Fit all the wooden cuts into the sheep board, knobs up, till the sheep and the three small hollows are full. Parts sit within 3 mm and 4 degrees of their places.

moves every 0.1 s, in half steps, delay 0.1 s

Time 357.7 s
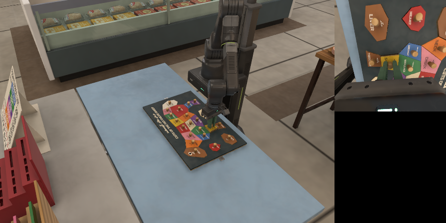C540 R553730494500600500417500443013e570599551

R500510503
hold
R501502501
hold
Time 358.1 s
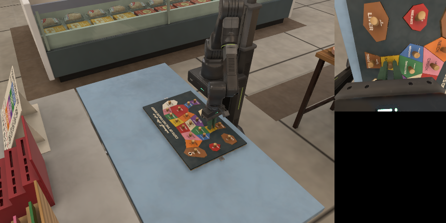C540 R553731495500600500418500443013e570600550

hold
R500502503500500500515
hold
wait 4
R500498500
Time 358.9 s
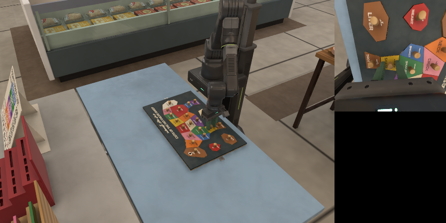C540 R553732495500600500418500443028e570600549

hold
hold
hold
R500476503
R500448503500500500540
